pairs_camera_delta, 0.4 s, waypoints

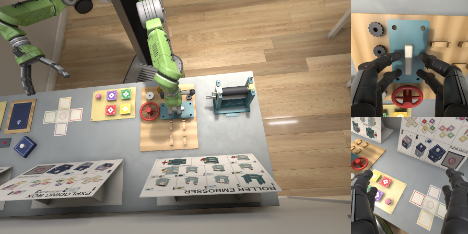R -503 -133 807, 43 85 31, -87 48 -11, 126, tips 18 -74 147, 18 74 147, -18 74 147, -18 -74 147. L 3 -45 925, 12 37 92, 2 93 -37, 28, tips 19 22 147, 18 -22 147, -18 -22 147, -18 22 147. Base. Camera 918, -12 -33 -94

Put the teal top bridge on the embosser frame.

R: position x=+0 y=-1 z=+0 rotation rx=-0.1 ry=-0.1 rz=+0.0 ring ring_x=+0 ring_y=+0 ring_z=+0 | L: position x=+3 y=+6 z=+23 rotation rx=+1.8 ry=-0.4 rz=-0.2 index index_x=+0 index_y=-1 index_z=+0 middle middle_x=+0 middle_y=+0 middle_z=+0 ring ring_x=+0 ring_y=+0 ring_z=+0 | base forward=+0 left=+0 turn_left=+0.0
